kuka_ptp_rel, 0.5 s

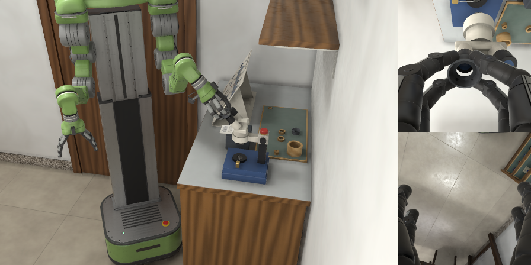R joints 14 -39 69 87 110 160 6, 372 -269 125, 0 0 -100, 0 100 0, 126, tips 18 -74 147, 18 74 147, -18 74 147, -18 -74 147. L joints -2 0 58 77 88 141 77, 563 323 300, 32 56 -77, -87 49 0, 11, tips 19 13 146, 18 -14 145, -18 -14 145, -18 15 145. Torso joints 844. Base. Camera 1938 -200 1155, -81 24 -54, 29 96 -1

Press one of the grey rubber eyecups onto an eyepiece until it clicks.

L: PTP_REL {A1 0.16, A2 0.02, A3 -0.34, A4 0.19, A5 0.37, A6 -0.34, A7 0.25}
L: GRIP(0.0)
L: SET_thumb({thumb_x 0.1, thumb_y -1.1, thumb_z -1.0})
L: SET_index({index_x 1.0, index_y -1.5, index_z 0.7})
L: SET_middle({middle_x 1.0, middle_y -0.6, middle_z 0.8})
L: SET_ring({ring_x 1.0, ring_y -0.5, ring_z 0.1})
